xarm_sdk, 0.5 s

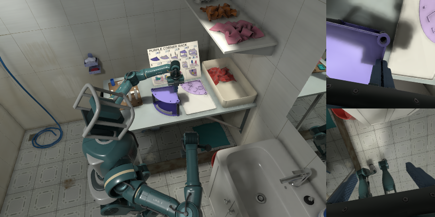R 381 -202 181, 0 0 -100, -18 -98 0, 110. L 548 349 155, 0 0 -100, 98 -21 0, 2. Base. Camera 118 -653 1165, 21 64 -74, 93 -37 -6
right.set_servo_cartesian([380.6, -201.6, 181.3, 179.9, 0.0, -10.1])
right.set_gripper_position(850)
left.set_servo_cartesian([548.3, 349.0, 154.7, -179.9, 0.1, 77.7])
left.set_gripper_position(15)
base.move(0.0, 0.0, 0.0)

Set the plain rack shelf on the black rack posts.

right.set_servo_cartesian([380.8, -201.3, 181.5, 179.9, 0.0, -10.1])
left.set_servo_cartesian([549.4, 349.4, 141.8, -179.9, 0.1, 77.7])
left.set_gripper_position(1)
base.move(0.1, 0.0, 0.0)
